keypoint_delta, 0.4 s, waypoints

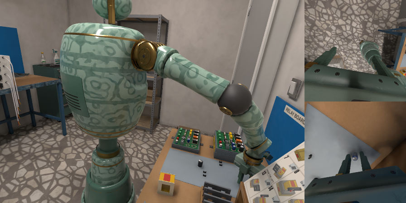R 439 532 546, 0 100 0, 47 0 -88, 28. L -306 115 1308, 0 100 -1, 77 -1 -64, 110. Base. Camera 554, 2 32 95, 100 -7 0

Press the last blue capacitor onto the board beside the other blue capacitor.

R499501499515500476489500525 L500500500 B500500500
